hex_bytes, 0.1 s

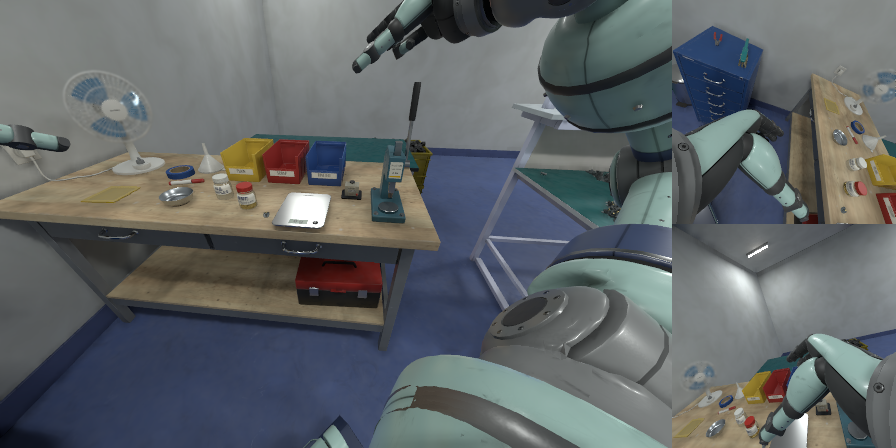R 47 -17 418, -78 51 37, 24 -30 92, 71, tips 15 -12 123, 16 105 124, 6 44 75, -10 40 66. L -337 91 224, 14 57 81, 91 -39 13, 96, tips 15 12 123, 21 -106 124, 4 -106 125, -13 -107 122. Camera 433, 0 58 82, 100 -1 0

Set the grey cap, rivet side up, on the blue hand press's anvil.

77D80D85280080080062880182D7F68007D37F6800800800800800800800800800800800800000800800800800800800800800800800800800
